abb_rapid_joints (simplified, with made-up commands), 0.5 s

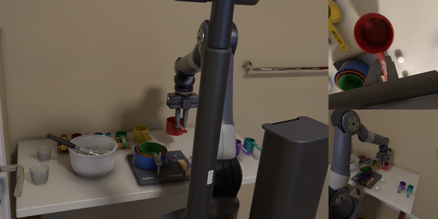R joints 21 25 87 0 68 -6, 460 -153 966, 0 -1 -100, -25 -97 1, 15. Torso joints 445. Base. Camera -577 593 1491, 79 -51 -35, -52 -85 7
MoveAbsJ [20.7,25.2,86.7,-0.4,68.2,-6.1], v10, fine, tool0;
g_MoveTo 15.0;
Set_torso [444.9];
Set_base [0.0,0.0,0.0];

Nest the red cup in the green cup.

MoveAbsJ [6.5,10.2,101.2,0.1,69.3,7.2], v300, fine, tool0;
g_MoveTo 8.1;
